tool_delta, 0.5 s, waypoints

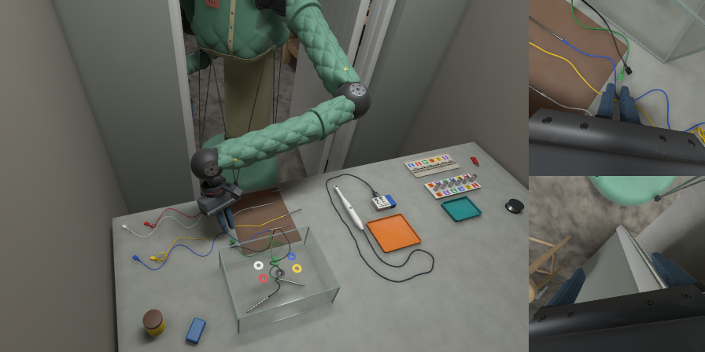R -343 1004 1344, 4 99 -16, 97 -8 -22, 110. L -55 837 585, 27 91 -31, -76 0 -65, 11. Camera 1678, 5 72 69, 100 -6 0

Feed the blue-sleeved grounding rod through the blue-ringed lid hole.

R501500500500500500500 L495499526500500500500
